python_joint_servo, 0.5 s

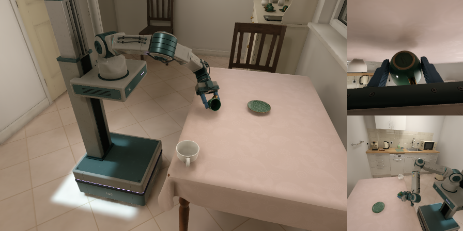R joints 32 76 59 111 -126 100 137, 607 -56 43, 44 -72 -54, 82 57 -8, 58. Torso joints 484. Camera 654 -1029 667, -20 79 -58, 97 24 -1
arm.servo_j([0.550, 1.326, 1.022, 1.942, -2.196, 1.749, 2.388])
arm.gripper.move(0.058)
torso.move(0.484)

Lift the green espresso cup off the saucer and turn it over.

arm.servo_j([0.553, 1.354, 1.023, 1.939, -2.206, 1.775, 2.498])
arm.gripper.move(0.053)
